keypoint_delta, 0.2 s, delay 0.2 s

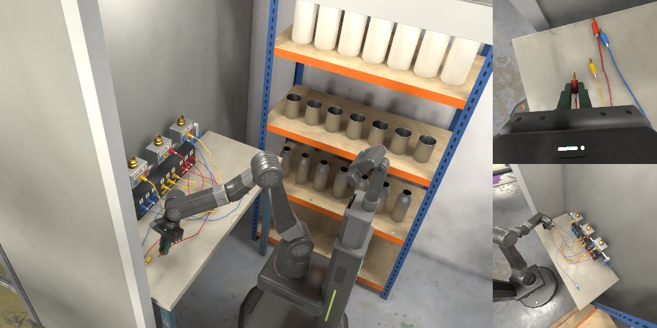R -261 1393 1068, -22 93 -30, -80 0 60, 12. Base. Camera 2256, 3 66 75, 100 -4 0

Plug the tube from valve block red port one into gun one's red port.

R504489507490500508509500493 B500500500
